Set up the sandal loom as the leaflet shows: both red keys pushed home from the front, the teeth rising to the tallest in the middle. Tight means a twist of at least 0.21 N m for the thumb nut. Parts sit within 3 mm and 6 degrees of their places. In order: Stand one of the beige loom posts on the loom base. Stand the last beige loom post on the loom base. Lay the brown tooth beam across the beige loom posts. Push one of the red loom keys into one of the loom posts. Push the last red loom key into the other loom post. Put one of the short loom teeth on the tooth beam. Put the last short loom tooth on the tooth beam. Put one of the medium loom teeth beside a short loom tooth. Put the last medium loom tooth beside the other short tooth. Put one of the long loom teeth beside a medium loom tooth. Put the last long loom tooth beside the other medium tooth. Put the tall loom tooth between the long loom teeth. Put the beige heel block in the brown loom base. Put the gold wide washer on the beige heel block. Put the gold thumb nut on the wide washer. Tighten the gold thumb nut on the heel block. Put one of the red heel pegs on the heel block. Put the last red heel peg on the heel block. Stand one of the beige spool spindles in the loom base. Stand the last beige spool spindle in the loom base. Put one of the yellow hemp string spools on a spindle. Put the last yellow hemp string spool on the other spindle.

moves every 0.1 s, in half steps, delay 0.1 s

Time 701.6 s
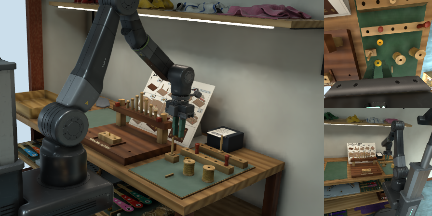C515 R518623618500600499568500426021e463499582

R404484551
R403492553
R403498553
R404504551
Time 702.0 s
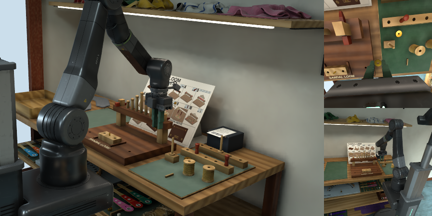C515 R500621627500600499568499426021e454497583

R406510552
R406518552
R406524552
R407526551
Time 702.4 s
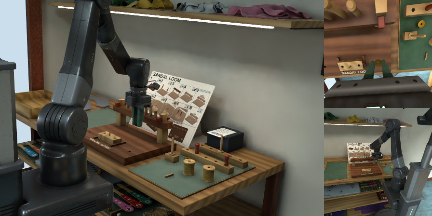C515 R479624638500600499568499426021e445496587

R409528552
R413530550
R419532545
R439530532
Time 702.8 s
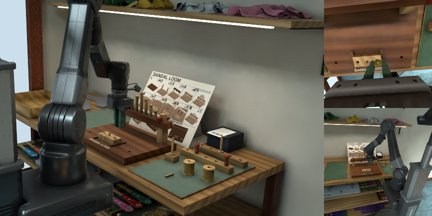C515 R460630649500600499568499426021e437499595

R462524521
R480518513
R489516504
hold
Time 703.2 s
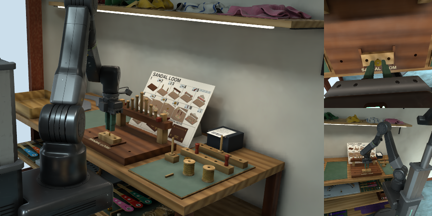C515 R452635654499600499568500426021e433502601

hold
R501498498
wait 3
R502500497
R504500495
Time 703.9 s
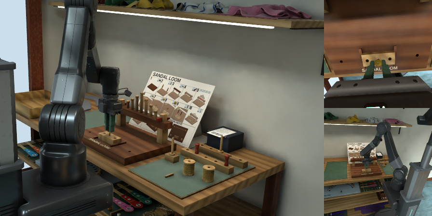C515 R452636654499600500568500426021e433503602

hold
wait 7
R500500497
R500504497503500500500
R500506497
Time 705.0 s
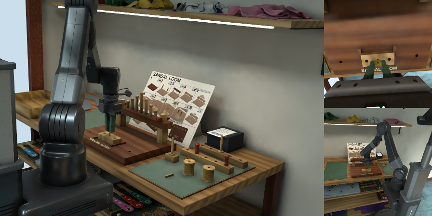C515 R452636653499600500568500426021e433503602

R500508497
R500510497
R500510497
R500508497
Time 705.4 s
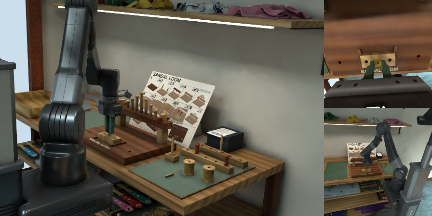C515 R452638653500600501568501426021e433504603

R501508498
R501510498
R501510498
R501508498
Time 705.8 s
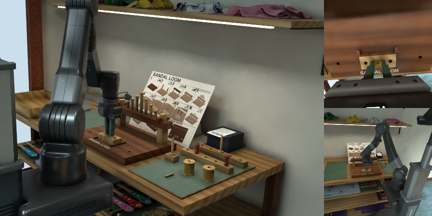C515 R452641653499600500568501426021e433505605

hold
hold
R501498498
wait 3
R501500498500500500511
hold
hold
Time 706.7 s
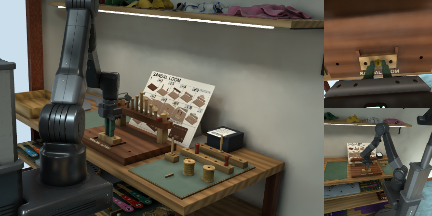C515 R452641653499600500568501426021e433505606

hold
R500494497
R500476497
R509458494
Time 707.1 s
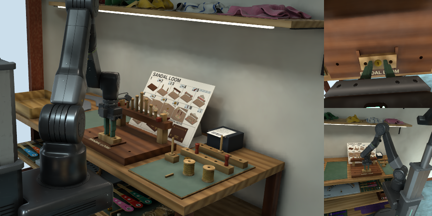C515 R452641653499600500568501426032e433505605

R535452484
R560454473500500500510
R582458464
R593460459
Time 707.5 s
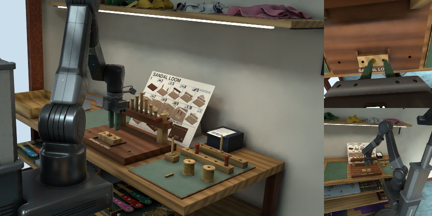C515 R459632651499600501568501426032e436501598

R600460457
R600460457
R600464457
R602468457
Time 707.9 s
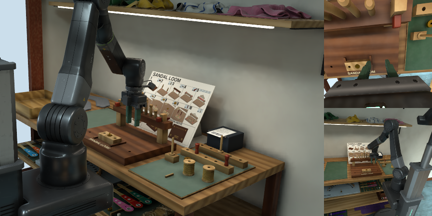C515 R479624642499600501568501426042e445497589

R604474455
R604480455
R605492456
R604506458
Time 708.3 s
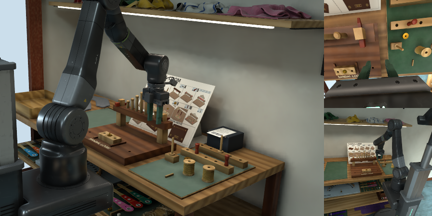C515 R502618633499600501568501426042e453497584

R598526459
R592546461
R581566465
R563576472
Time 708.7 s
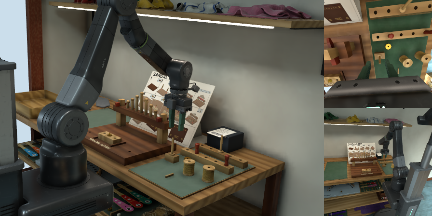C515 R523623625499600501568501426042e467502586

R542570481
R523556490
R509538494
R501524498
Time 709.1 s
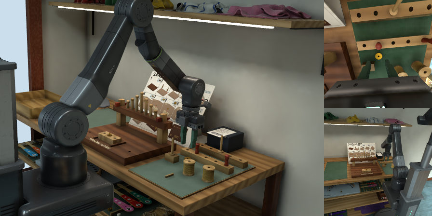C515 R533638621499600500568501426042e479510591

R498510499
hold
hold
hold
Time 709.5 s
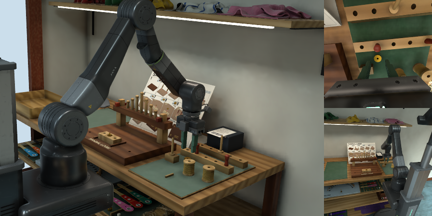C515 R534641620499600500568501426042e480512592

R500500500
R497500500
R496498502
hold
hold
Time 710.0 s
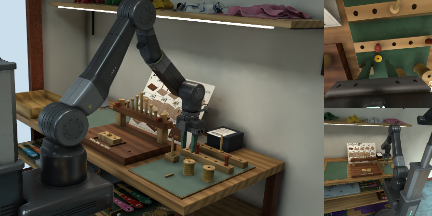C515 R533641621499600500568501426042e480512593

hold
R498518499
R498536499
R498542499498500499500
R498536496
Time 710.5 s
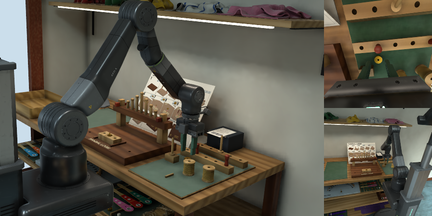C515 R534645621499600500568501426042e482514594

R497526498
R498518499
R498510499
R498504499
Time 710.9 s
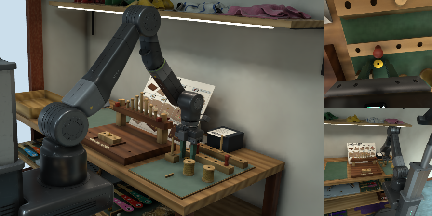C515 R533651621500600500568500426042e484517597

R498502499
R498500499500500500460
R498500499500500500460
R498500499501500498460
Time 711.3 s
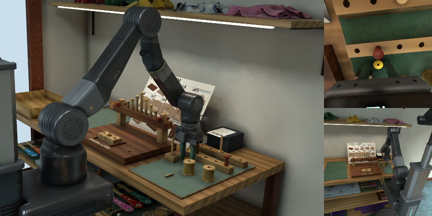C515 R533652621500600500568500426042e485518597

hold
R498498499500500500474
hold
hold
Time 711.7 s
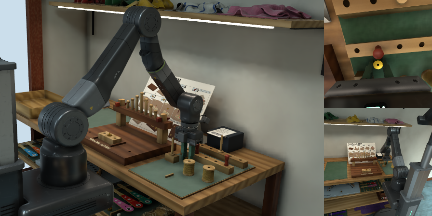C515 R533652621500600500568500426026e485518597

hold
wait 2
R498476499
R497450500
R490420503
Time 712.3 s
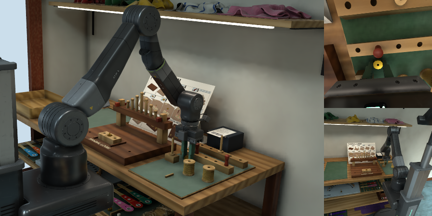C515 R533649621500600500568500426026e484517597

R481406506
R462404514
R444416521500496500500
R431440529500474500500
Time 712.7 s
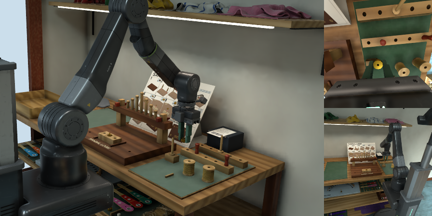C515 R528630623501600500568500427026e473507590

R426464529499450502500
R428484529499440502500
R432494527502438501500
R438500523502438501500
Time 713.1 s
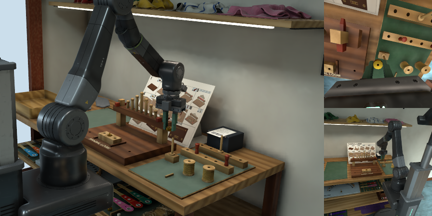C515 R513623629500600499589499455026e462501587

R442502521500438500500
R444504521500438500500
R446504519500438500500
R448506519500438500500
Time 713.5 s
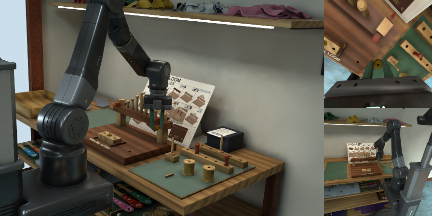C515 R500624634500600500600500500026e455499588

R450508520500438500500
R451508518502438501500
R451508518502438501500
R451508518500438500500
